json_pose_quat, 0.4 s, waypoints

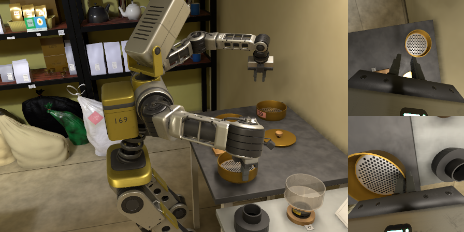R 340 -218 850, 0 -1 -100, -3 -100 1, 4. L 598 240 1035, 17 37 -91, 91 -42 0, 26. Base. Camera -48 -1076 1566, 15 88 -45, 98 -20 -6
{"right": {"position": [0.340, -0.218, 0.850], "rotation": [0.004, 1.000, -0.015, -0.001], "gripper": 0.004}, "left": {"position": [0.598, 0.240, 1.035], "rotation": [0.111, -0.824, -0.527, -0.175], "gripper": 0.026}, "base": [0.000, 0.000, 0.000]}

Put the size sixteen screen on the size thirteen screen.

{"right": {"position": [0.381, -0.124, 0.968], "rotation": [0.000, 0.992, 0.129, 0.000], "gripper": 0.000}}
